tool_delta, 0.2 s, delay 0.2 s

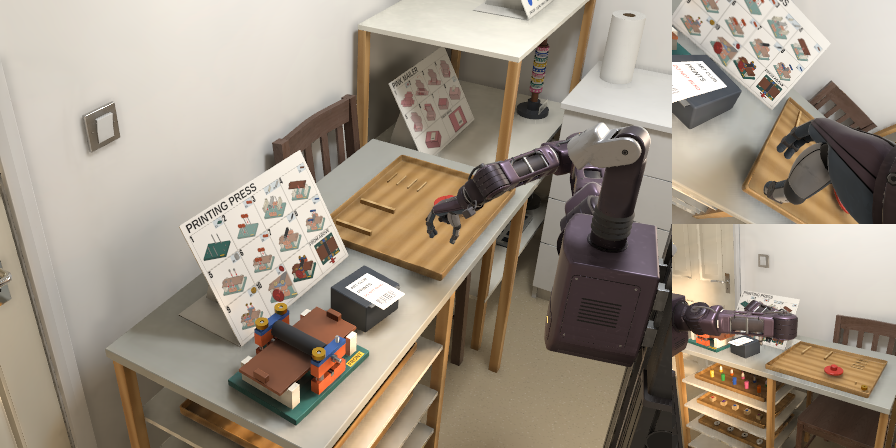R 256 1014 1492, -1 100 -1, -80 0 61, 38, tips 12 14 105, 20 65 106, 6 65 105, -8 34 55, -18 33 50. Base. Camera 1153, 0 55 84, 100 0 0

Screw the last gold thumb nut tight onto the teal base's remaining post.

R488500503500499502501t500499500m500501500r500500500l500500499 B500500500
